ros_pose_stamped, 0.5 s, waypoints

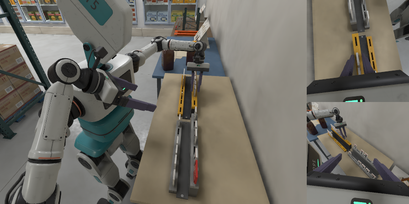R 310 -67 384, 40 68 -61, 85 -53 -3, 128. L 386 424 133, 10 -36 -93, -96 -29 0, 30. Base. Camera 575 -461 734, -38 68 -62, 89 46 -3
right_pose: {position: {x: 0.3098, y: -0.0670, z: 0.3844}, orientation: {x: -0.787, y: -0.432, z: -0.378, w: 0.224}}
right_gripper: {position: 0.1280}
left_pose: {position: {x: 0.3861, y: 0.4237, z: 0.1333}, orientation: {x: 0.789, y: -0.585, z: 0.151, w: 0.114}}
left_gripper: {position: 0.0298}
base: {forward: 0.0000, left: 0.0000, turn_left: 0.000}

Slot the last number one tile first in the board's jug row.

right_pose: {position: {x: 0.3097, y: -0.0669, z: 0.3845}, orientation: {x: -0.787, y: -0.432, z: -0.378, w: 0.224}}
left_pose: {position: {x: 0.3930, y: 0.4021, z: 0.1702}, orientation: {x: 0.789, y: -0.585, z: 0.151, w: 0.114}}
